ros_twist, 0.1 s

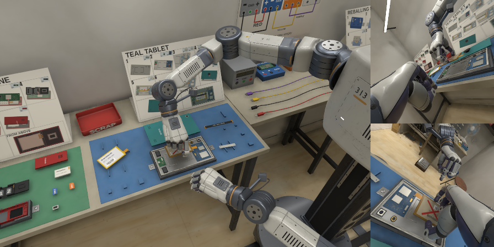R 548 -299 56, 0 0 -100, 0 100 0, 34, tips 16 13 110, 16 79 109, 6 45 63, -10 43 57, -22 42 51. L 549 -147 53, 35 -54 -76, -41 65 -65, 0, tips 21 -44 80, 17 -48 125, 6 -43 74, -10 -41 66, -22 -39 60. Base. Camera 765 274 772, -28 -67 -69, -92 38 0

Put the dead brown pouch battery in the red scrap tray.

right_twist: {linear: {x: 0.000, y: 0.000, z: 0.000}, angular: {x: 0.00, y: 0.00, z: 0.00}}
right_gripper: {position: 0.018}
right_thumb: {thumb_x: 0.000, thumb_y: 0.000, thumb_z: 0.000}
right_index: {index_x: 0.000, index_y: 0.000, index_z: 0.000}
right_middle: {middle_x: 0.000, middle_y: 0.000, middle_z: 0.000}
right_ring: {ring_x: 0.000, ring_y: 0.000, ring_z: 0.000}
right_little: {little_x: 0.000, little_y: 0.000, little_z: 0.000}
left_twist: {linear: {x: 0.000, y: 0.000, z: 0.000}, angular: {x: 0.00, y: 0.00, z: 0.00}}
left_gripper: {position: 0.000}
left_thumb: {thumb_x: 0.000, thumb_y: 0.000, thumb_z: 0.000}
left_index: {index_x: 0.000, index_y: 0.000, index_z: 0.000}
left_middle: {middle_x: 0.000, middle_y: 0.000, middle_z: 0.000}
left_ring: {ring_x: 0.000, ring_y: 0.000, ring_z: 0.000}
left_little: {little_x: 0.000, little_y: 0.000, little_z: 0.000}
cmd_vel: {linear: {x: 0.020, y: 0.000}, angular: {z: 0.00}}
